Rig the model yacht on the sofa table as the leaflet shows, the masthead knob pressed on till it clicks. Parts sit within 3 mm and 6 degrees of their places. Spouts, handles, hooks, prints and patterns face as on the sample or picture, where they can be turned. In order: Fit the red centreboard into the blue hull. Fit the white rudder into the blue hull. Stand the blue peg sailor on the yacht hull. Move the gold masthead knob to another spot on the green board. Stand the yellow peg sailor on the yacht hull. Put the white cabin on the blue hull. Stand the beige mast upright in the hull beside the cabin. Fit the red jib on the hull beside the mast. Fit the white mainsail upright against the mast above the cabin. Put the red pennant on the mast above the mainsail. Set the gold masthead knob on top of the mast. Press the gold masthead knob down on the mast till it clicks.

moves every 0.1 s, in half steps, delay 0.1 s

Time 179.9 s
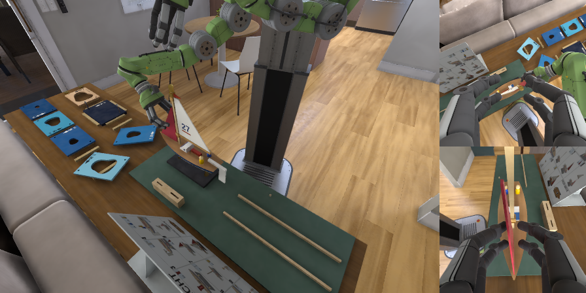C545 R449631417555571455437500422011t518488647i518514647m482516646r482486647e485576475 L462547398458590485462497592041t519528647i518471647m482472647r482528647e548537427

R503498501t500500499i500495500m500496500r500505500
Ri500495500m500496500r500505500
Rt500498500i500495500m500496500r500505500
Ri500495500m500496500r500501500
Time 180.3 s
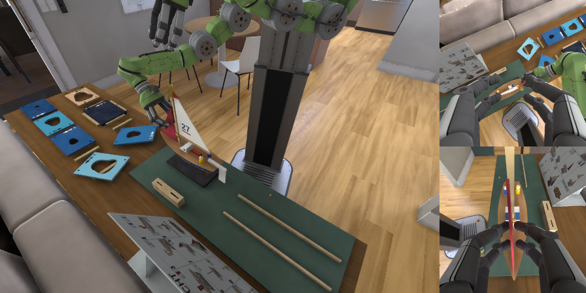C545 R449632417555571455437500422005t518488646i518509647m482511646r482491647e485576475 L463547398458590485462497592041t519528647i518471647m482472647r482528647e548537427

Ri500495500m500496500
Ri500500499m500496500
Rm500495500
Rt500503499i500496498m500498499r500505498
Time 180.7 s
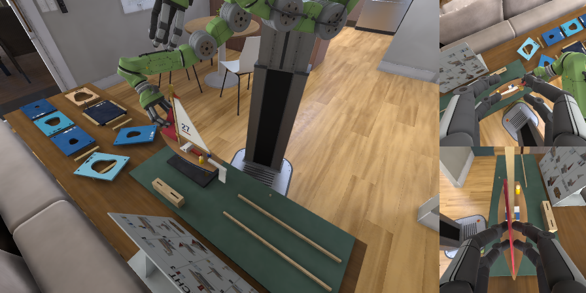C545 R449631417555571455437500423003t518488647i518507646m482507647r482490647e485576475 L462547398458590485462497592041t519528647i518471647m482472647r482528647e548537427

Rt500507497i500489496m500493496r500511495
Rt500510496i500484494m500488494r500516493
Rt500510495i500485493m500487493r500517492
Rt500509496m500488494
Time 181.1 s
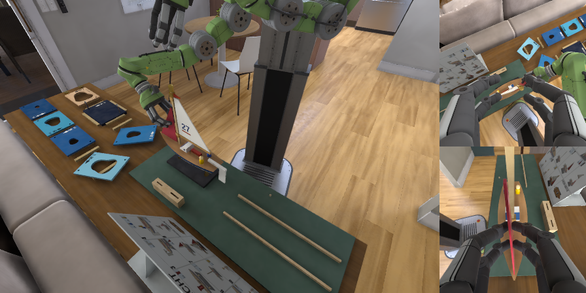C545 R449632417555571455437500423000t518490646i518504646m482505646r482491647e485576475 L463547398458590485462497592041t519528647i518471647m482472647r482528647e548537427

R500502500r500516493
R500504500
R503504501
R504506503
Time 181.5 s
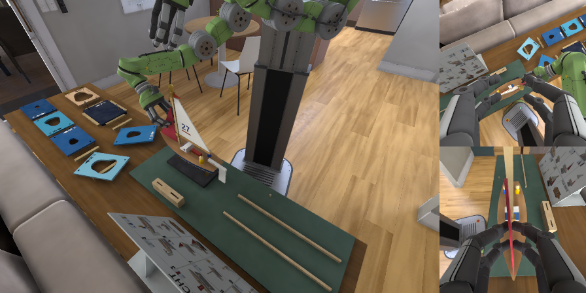C545 R449632417555571455437500423000t519490646i518504646m482505645r482491647e485576475 L463547398458590485462497592041t519528647i518471647m482472647r482528647e548537427

hold
hold
R502504499502500499500
R502502499504500498500
hold
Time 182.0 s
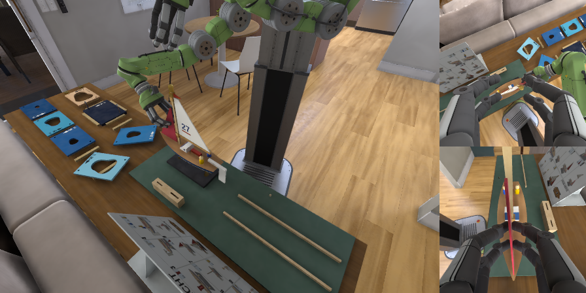C545 R449632416555571456437501423000t519490646i518504646m482505645r482491647e484575474 L463547398458590485462497592041t519528647i518471647m482472647r482528647e548537427

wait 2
Ri500485493m500490495
Rt500507497i500489495m500492496r500512495 L504498500t500503500i500498500m500497500r500503500
R503500501t500502499i500496498m500497499r500504498 L509500491t500508500i500492500m500492500r500509500
Rt500499500i500501500m500501500r500499500 L517502480t500513500i500487500m500486500r500514500
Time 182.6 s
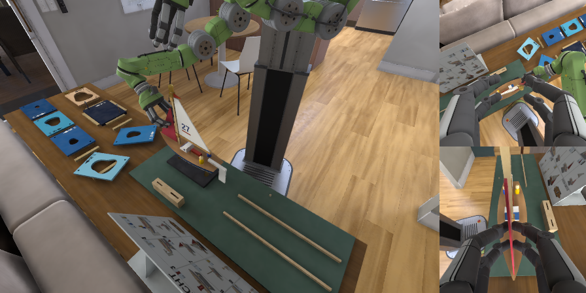C545 R449632416555571456437501423000t519490646i518504646m482505645r482491647e484575474 L463547397458590485462497593043t519530647i518471647m482471647r482530647e548537427

Rt500499500i500501500m500501500r500499500 L530504462t500511500i500488500m500488500r500512500
Rt500498500i500502500m500502500r500499500 L543506444
Rt500498500i500502500m500502500r500498500 L554506430
Rt500494500i500507500m500507500r500494500 L561508421
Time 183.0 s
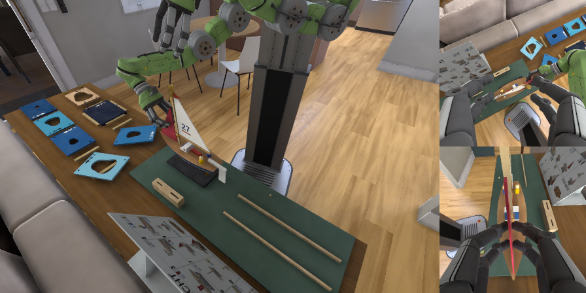C545 R449632416555571456437501423003t519487646i518506646m482507646r482489647e484575474 L469549388458590485462497593068t519542647i518458647m482458647r482542647e553539421

Rt500489500i500515500m500513500r500489499 L563506416
R504496503t500485500i500519500m500518500r500485499 L563506416
R502494504t500483500i500521500m500520501r500483500 L563508418
R498492505t500483500i500520500m500520501r500482500 L563508418
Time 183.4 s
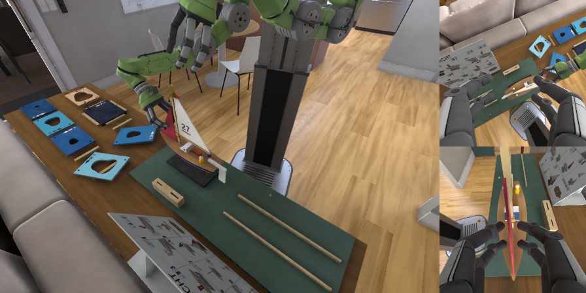C545 R449632416555571456437501423032t519474646i518522646m482522646r482476646e484575475 L482550369458590486462497593069t519543647i518458647m482457647r482543647e561540413

R493486508t500485500i500518500m500518500r500483500 L563508416
R487480514t500492500m500512500 L561508417
R477474521r500494500 L555506427
R470470529500504500500 L548504440
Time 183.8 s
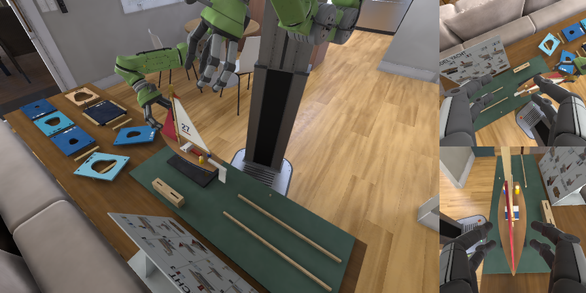C545 R446629418555571456437501423068t519458647i518542646m482541646r482458646e482573475 L495552351458590486462497593069t519543647i518458647m482457647r482543647e567540404

R459470539500508500500 L536504457
R450476548500514500500 L525500474
R439482556500520500500 L512498489
R433490562502522499500
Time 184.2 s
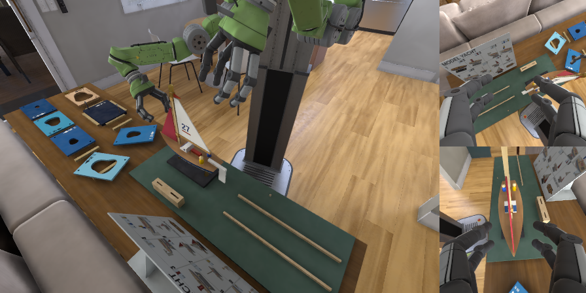C545 R436623427552571451431501428069t519457647i518543646m482543647r482457647e477569479 L501553343458590486462497593069t519543647i518457647m482457647r482543647e569539401

R437492557502520499500
R446492548500518500500
R464494534501514502500 L504500500
R480496522501510502500
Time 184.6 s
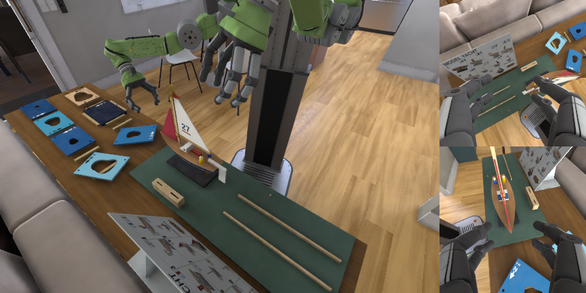C545 R422622438545570445421502439069t519457647i518543646m482543647r482457647e470566483 L501553343458590486462497593069t519543647i518457647m482457647r482543647e569539401

R492498511
hold
hold
hold
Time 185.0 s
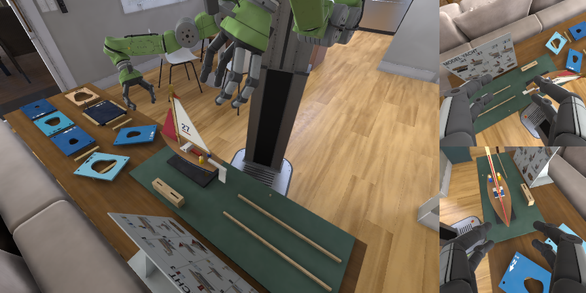C545 R420622440543571443419502441069t519457647i518543646m482543647r482457647e469566484 L501553342458590486462497592069t519543647i518457647m482457647r482543647e569539401

hold
hold
hold
hold
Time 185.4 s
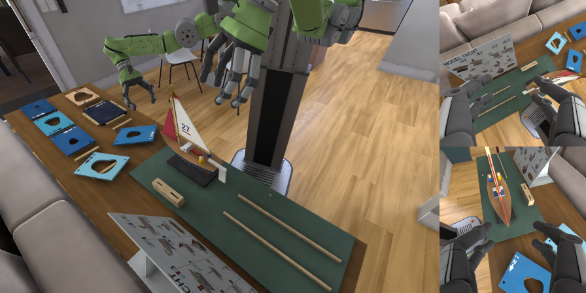C545 R420622440543571444419502441069t519457647i518543646m482543647r482457647e470566484 L501553342458590486462497592069t519543647i518457647m482457647r482543647e569539401

hold
hold
hold
hold
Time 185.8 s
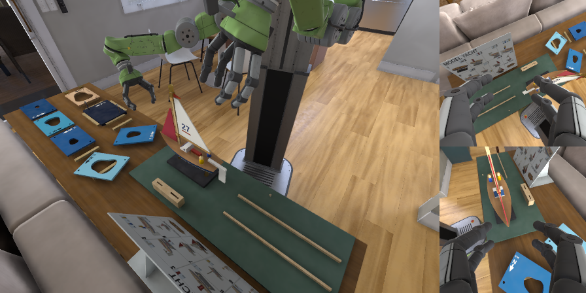C545 R420622440543571444419502441069t519457647i518543646m482543647r482457647e470566484 L501553342458590486462497592069t519543647i518457647m482457647r482543647e569539401

hold
hold
hold
hold
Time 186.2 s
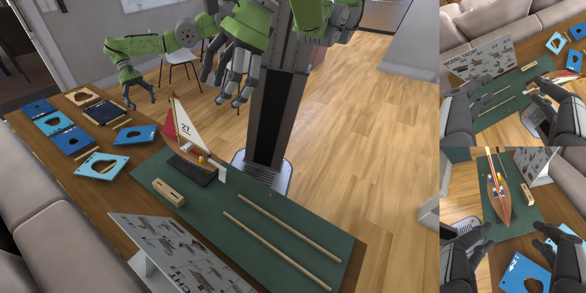C545 R420622440543571444419502441069t519457647i518543646m482543647r482457647e470566484 L501553342458590486462497592069t519543647i518457647m482457647r482543647e569539401

done
